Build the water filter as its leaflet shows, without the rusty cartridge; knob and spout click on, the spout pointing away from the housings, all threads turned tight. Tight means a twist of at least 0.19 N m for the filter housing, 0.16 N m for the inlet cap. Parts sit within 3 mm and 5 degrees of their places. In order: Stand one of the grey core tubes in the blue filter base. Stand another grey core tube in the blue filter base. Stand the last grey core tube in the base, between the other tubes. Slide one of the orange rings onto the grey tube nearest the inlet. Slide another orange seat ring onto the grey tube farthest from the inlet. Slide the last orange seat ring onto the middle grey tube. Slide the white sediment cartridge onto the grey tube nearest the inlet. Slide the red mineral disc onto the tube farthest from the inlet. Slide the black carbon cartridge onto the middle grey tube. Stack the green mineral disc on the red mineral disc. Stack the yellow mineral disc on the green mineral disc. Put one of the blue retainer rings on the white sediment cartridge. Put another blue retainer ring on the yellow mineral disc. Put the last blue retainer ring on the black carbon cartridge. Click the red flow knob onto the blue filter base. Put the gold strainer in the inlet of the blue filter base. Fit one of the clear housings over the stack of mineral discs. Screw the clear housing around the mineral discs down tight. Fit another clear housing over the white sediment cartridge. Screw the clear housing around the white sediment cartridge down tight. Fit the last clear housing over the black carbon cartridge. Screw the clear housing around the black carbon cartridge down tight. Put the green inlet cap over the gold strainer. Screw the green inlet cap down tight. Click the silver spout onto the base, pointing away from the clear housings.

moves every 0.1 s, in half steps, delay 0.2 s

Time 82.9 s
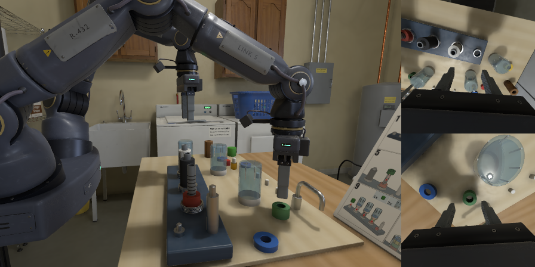C510 R546554360500600500535501594057e477458355 L489518421500600500461500592058e418428442

L490516614500452500500
L493522612500454500500
L493534610500454500500
L494556594502460501500
L494582579502466501500
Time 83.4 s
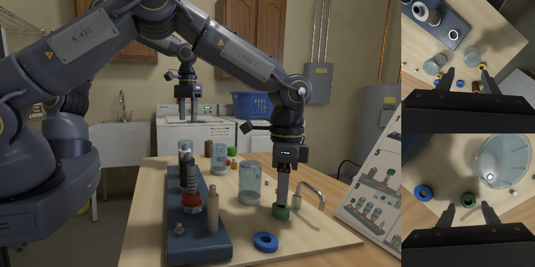C510 R546555360500600500535500594057e477458355 L487523450500600499427501568058e417429450

L495602555500478500500
L495614532501488498500
L496606513501494498500
L499580502
L499552498
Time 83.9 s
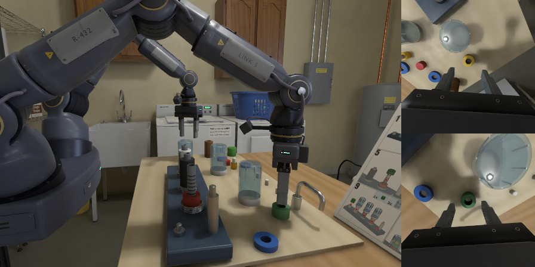C510 R546555361500600500535500594057e477458355 L487547466500600500413500550058e430438454

L499522498
hold
hold
hold
hold
